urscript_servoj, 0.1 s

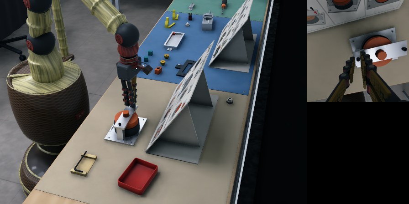R joints 12 14 19 85 0 62 167, 617 -126 98, 0 0 -100, 1 -100 0, 14. Torso joints 23. Base. Camera 1272 -1043 933, -42 68 -60, 86 51 -2
servoj([0.2130, 0.2439, 0.3332, 1.4754, 0.0015, 1.0878, 2.9132])
rq_move(228)
set_torso([0.023])
set_base([0.000, 0.000, 0.0000])

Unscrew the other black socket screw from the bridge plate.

servoj([0.2163, 0.2441, 0.3399, 1.4815, 0.0108, 1.0729, 2.9142])
rq_move(239)
